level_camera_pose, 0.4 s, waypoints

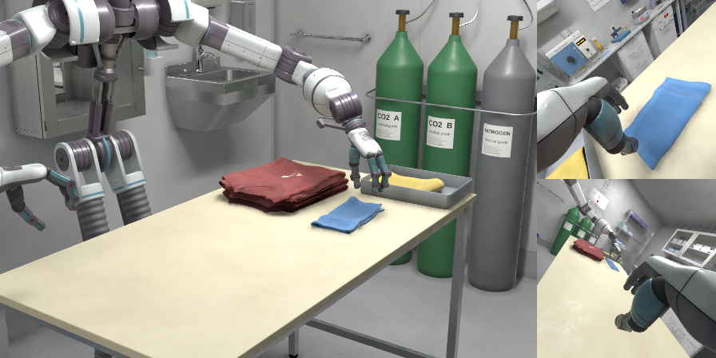R -488 580 1641, 44 87 23, 77 -50 41, 60, tips 21 18 153, 30 98 155, 6 98 155. L 293 683 2174, 5 99 -10, -55 11 83, 69, tips 21 -15 153, 29 -104 155, 6 -104 154. Base. Camera 764, 0 29 96, 100 0 0
R378645660544587523577450541060t500500500i500500500m500500500 L573671794505599490445511583069t500500500i500500500m500500500 B500500500

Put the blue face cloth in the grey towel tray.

R378645661544587523576450541060m500499500 L574668792505598482470519594062t500497500i500506500m500506500
